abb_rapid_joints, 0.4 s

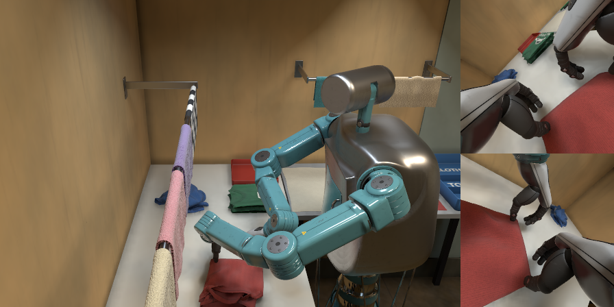R joints 74 -8 -102 90 50 -116 151, 378 32 48, -1 0 -100, 61 -79 0, 36, tips 15 22 124, 21 72 125, 4 73 125. L joints 73 20 -82 71 97 -56 -52, 511 20 48, 0 0 -100, 3 100 0, 32, tips 15 -23 124, 21 -70 125, 4 -70 125. Torso joints 297. Base. Camera 478 1131 986, -1 -89 -45, -100 1 0
T_ROB_R: MoveAbsJ [73.8,-8.3,-101.7,89.7,49.7,-115.6,151.4], vmax, fine, tool0;
T_ROB_R: g_MoveTo 35.8;
T_ROB_R: Set_thumb [14.9,21.8,124.0];
T_ROB_R: Set_index [21.2,72.5,125.3];
T_ROB_R: Set_middle [3.8,72.6,125.3];
T_ROB_L: MoveAbsJ [72.7,20.2,-82.1,70.9,96.7,-55.5,-51.9], vmax, fine, tool0;
T_ROB_L: g_MoveTo 31.7;
T_ROB_L: Set_thumb [15.0,-23.2,124.3];
T_ROB_L: Set_index [21.1,-70.0,125.4];
T_ROB_L: Set_middle [4.1,-69.8,125.1];
Set_torso [296.9];
Set_base [0.0,0.0,0.0];

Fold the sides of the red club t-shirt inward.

T_ROB_R: MoveAbsJ [70.7,-8.0,-101.7,87.3,45.3,-114.5,149.3], vmax, fine, tool0;
T_ROB_R: g_MoveTo 36.0;
T_ROB_R: Set_thumb [15.1,21.6,124.0];
T_ROB_R: Set_middle [3.9,71.8,125.3];
T_ROB_L: MoveAbsJ [70.8,19.5,-82.1,68.7,96.5,-54.4,-54.8], vmax, fine, tool0;
T_ROB_L: g_MoveTo 31.8;
T_ROB_L: Set_thumb [15.2,-23.6,124.3];
T_ROB_L: Set_index [21.1,-70.1,125.4];
T_ROB_L: Set_middle [4.1,-69.9,125.1];
Set_torso [298.2];
